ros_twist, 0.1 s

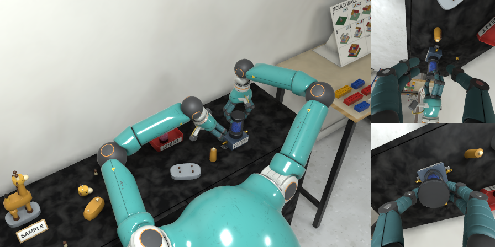R 459 -411 138, 1 0 -100, 27 96 1, 46, tips 0 -32 145, 12 32 146, -12 31 147. L 408 -241 190, 15 -54 -83, 96 27 0, 54, tips 0 36 146, 12 -35 147, -12 -35 147. Base. Camera -506 547 1299, 60 -44 -67, -58 -82 1

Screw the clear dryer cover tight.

right_twist: {linear: {x: -0.004, y: -0.004, z: -0.002}, angular: {x: -0.01, y: -0.03, z: -1.92}}
right_gripper: {position: 0.032}
right_thumb: {thumb_x: 0.000, thumb_y: 0.000, thumb_z: 0.000}
right_index: {index_x: 0.000, index_y: 0.000, index_z: 0.000}
right_middle: {middle_x: 0.000, middle_y: 0.000, middle_z: 0.000}
left_twist: {linear: {x: 0.000, y: 0.000, z: 0.000}, angular: {x: 0.00, y: 0.00, z: 0.00}}
left_gripper: {position: 0.054}
left_thumb: {thumb_x: 0.000, thumb_y: 0.000, thumb_z: 0.000}
left_index: {index_x: 0.000, index_y: 0.000, index_z: 0.000}
left_middle: {middle_x: 0.000, middle_y: 0.000, middle_z: 0.000}
cmd_vel: {linear: {x: 0.000, y: 0.000}, angular: {z: 0.00}}
